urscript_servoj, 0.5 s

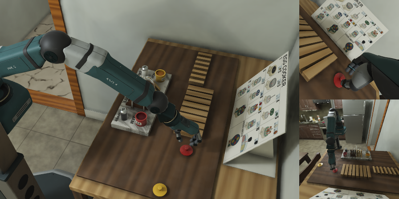R joints 81 56 71 16 0, 183 -709 79, 0 0 -100, 15 -99 0, 26, tips 15 27 124, 21 67 125, 4 68 125. Torso joints 715. Base. Camera -528 -807 1066, 64 22 -73, 32 -95 0
servoj([1.4197, 0.9829, 1.2454, 0.2717, -0.0019])
rq_move(187)
set_thumb([0.015, 0.027, 0.124])
set_index([0.021, 0.067, 0.125])
set_middle([0.004, 0.068, 0.125])
set_torso([0.715])
set_base([0.000, 0.000, 0.0000])

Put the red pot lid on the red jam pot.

servoj([1.4258, 1.0081, 1.2143, 0.2710, -0.0044])
rq_move(185)
set_thumb([0.016, 0.026, 0.124])
set_index([0.021, 0.068, 0.125])
set_base([0.000, 0.000, 0.0004])
